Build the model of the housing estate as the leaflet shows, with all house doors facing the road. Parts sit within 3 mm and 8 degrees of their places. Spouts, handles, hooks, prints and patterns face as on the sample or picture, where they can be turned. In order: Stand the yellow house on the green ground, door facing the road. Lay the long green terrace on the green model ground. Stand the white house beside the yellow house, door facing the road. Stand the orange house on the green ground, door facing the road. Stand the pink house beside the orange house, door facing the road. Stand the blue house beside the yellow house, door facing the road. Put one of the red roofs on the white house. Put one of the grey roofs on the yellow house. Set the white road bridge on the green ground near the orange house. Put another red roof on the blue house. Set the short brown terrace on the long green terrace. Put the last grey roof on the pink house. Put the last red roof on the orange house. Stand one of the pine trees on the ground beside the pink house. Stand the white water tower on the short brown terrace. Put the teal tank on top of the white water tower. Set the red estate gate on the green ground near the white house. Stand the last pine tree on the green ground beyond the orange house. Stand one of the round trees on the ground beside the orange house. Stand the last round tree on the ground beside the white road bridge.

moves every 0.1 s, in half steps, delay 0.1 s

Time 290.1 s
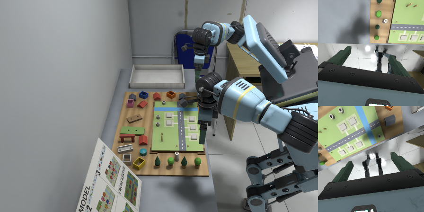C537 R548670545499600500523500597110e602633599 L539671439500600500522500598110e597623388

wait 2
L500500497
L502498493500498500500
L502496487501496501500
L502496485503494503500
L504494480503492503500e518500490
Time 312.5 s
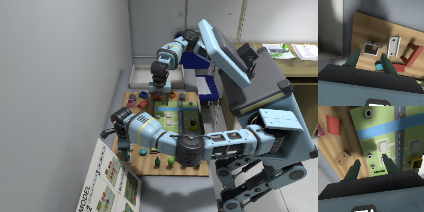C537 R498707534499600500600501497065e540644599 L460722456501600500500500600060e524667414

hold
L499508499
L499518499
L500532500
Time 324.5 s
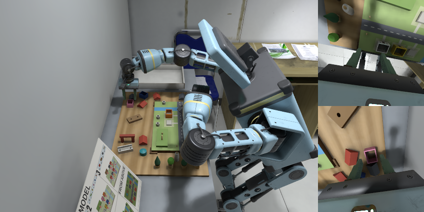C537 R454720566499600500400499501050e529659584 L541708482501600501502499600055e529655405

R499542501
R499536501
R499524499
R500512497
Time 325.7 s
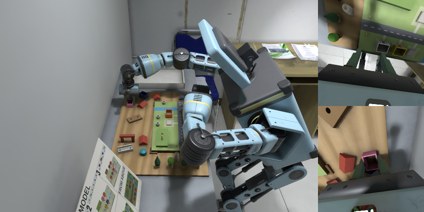C537 R453729565499600500400499501035e528664583 L541708482501600501502499600055e529655405

hold
hold
R500480500
R503460500500498500500
R507440496501490501500
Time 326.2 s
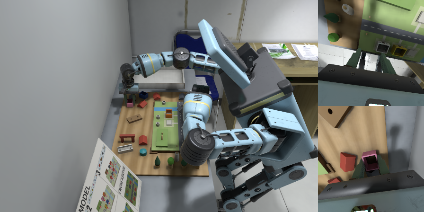C537 R453726566499600499400499501035e528663583 L541708482501600501502499600055e529655405

R513434491500480500500
R522454480500464500500
R533480470500446500500
R540496467500436500500
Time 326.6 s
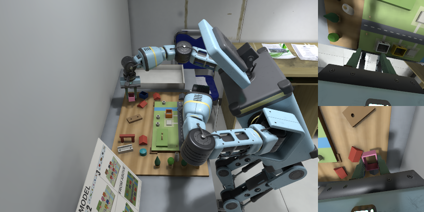C537 R456716563499600500401499485035e531655586 L541708482501600501502499600055e529655405

R543500467499434499500e514480525
R544500465499432499500
R543500464500432500500
R543500464500432500500
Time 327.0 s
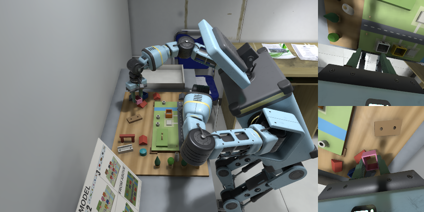C537 R467715555499600500425499434035e534651592 L541708482501600501502499600055e529655405

R543500464500432500500
R543500464500432500500
R543500464500432500500
R544500465500432497500e505494506
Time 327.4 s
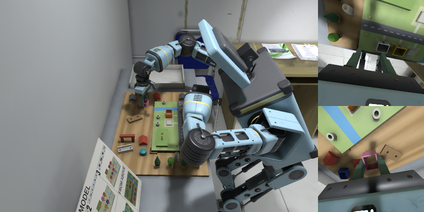C537 R476715547498600500468499405035e536650596 L541708482501600501502499600055e529655405

R543500464500430497500e504492502
R543500464500430500500
R543500464500432500500
R543500464500432500500
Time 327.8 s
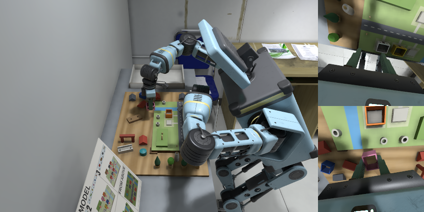C537 R486715539499600500520500402035e537648597 L541708482501600501502499600055e529655405

R543502464500432500500
R543500464500432500500
R543500464499432499500e497500494
R541500465499432499500e498496491
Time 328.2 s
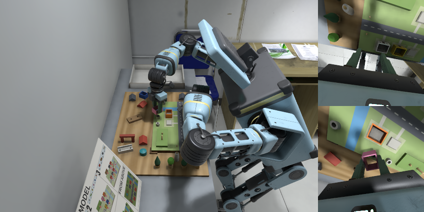C537 R495715531499600500567501425035e536649597 L541708482501600501502499600055e529655405

R541500465501432499500
R543500464500432500500
R541502465500434500500
R537510472500444500500
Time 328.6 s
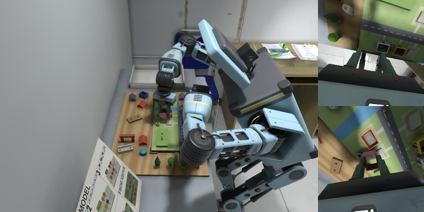C537 R505715523499600499595501468035e535649594 L541708482501600501502499600055e529655405

R528520477500456500500
R516526485500474500500
R507528493499488499500
R501518499
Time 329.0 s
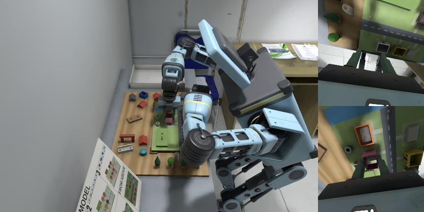C537 R510720519499600499600501496035e534651592 L541708482501600501502499600055e529655405

R500506500500500500500
hold
hold
hold
R500502500
